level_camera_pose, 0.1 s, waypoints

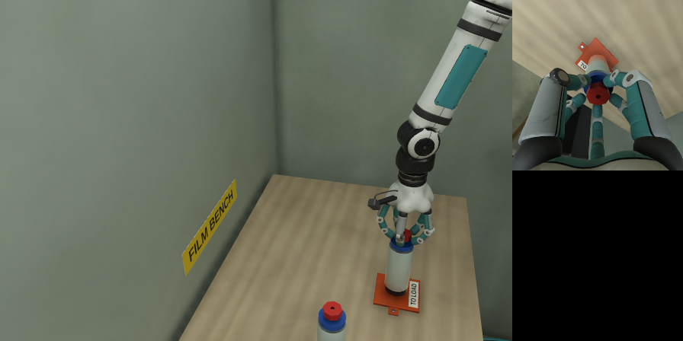R 311 679 821, 0 100 1, 50 0 87, 42, tips 0 -30 146, 27 -9 146, 16 23 146, -17 23 146, -27 -9 146. Base. Camera 1675, -3 51 86, 100 6 0
R578670455500600501550500587042t500500500i500500500m500500500r500500500l500500500 B500500500

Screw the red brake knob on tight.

R578670455500600500486500599043t500501500i501500500m502502500r500501500l499500500
